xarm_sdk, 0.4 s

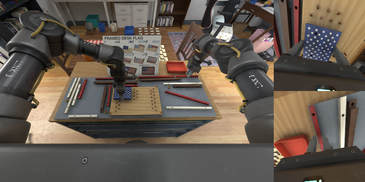R 673 -415 42, 0 0 -100, -100 -2 0, 19. L 492 98 56, 0 1 -100, -100 -2 0, 96. Base. Head 0 56. Camera 122 0 625, 56 0 -83, 0 -100 0
right.set_servo_cartesian([672.9, -415.3, 41.5, -179.8, 0.2, -89.0])
right.set_gripper_position(151)
left.set_servo_cartesian([491.6, 97.6, 56.0, 179.9, 0.5, -88.8])
left.set_gripper_position(746)
base.move(0.0, 0.0, 0.0)
head.move(0.0, 56.1)

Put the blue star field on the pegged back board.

right.set_servo_cartesian([673.2, -415.0, 34.4, -179.7, 0.2, -89.0])
left.set_servo_cartesian([491.8, 98.5, 47.3, 180.0, 0.5, -88.7])
left.set_gripper_position(669)
